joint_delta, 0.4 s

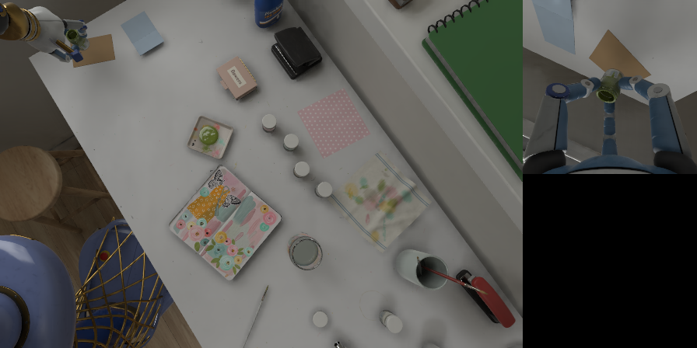R joints 15 59 34 73 -44 35 -94, 735 59 85, 40 8 -91, -53 84 -16, 32, tips 0 -24 146, 21 11 146, -21 11 146. Torso joints 504. Camera 405 -499 759, 12 3 -99, 20 -98 0

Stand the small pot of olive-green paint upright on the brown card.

R500513504487504506492485t500503499i496499499m504497499
